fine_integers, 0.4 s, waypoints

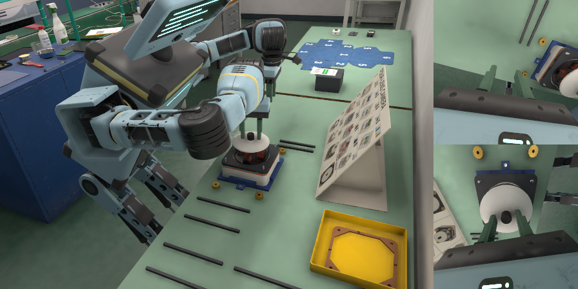R 409 2 138, 0 1 -100, -99 -14 0, 40. L 417 235 163, 0 0 -100, 0 -100 0, 40. Base. Camera 668 -869 700, -33 77 -55, 93 35 -7
40908,176,13775,-23694,20567,59,3957,41721,23475,16326,-31415,-73,75,3952,0,0,0

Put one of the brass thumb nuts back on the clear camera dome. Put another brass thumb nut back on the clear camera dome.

41341,-806,16676,-24386,19729,48,3957,37832,17666,10779,-31252,-2997,60,3952,-2,-2,-1
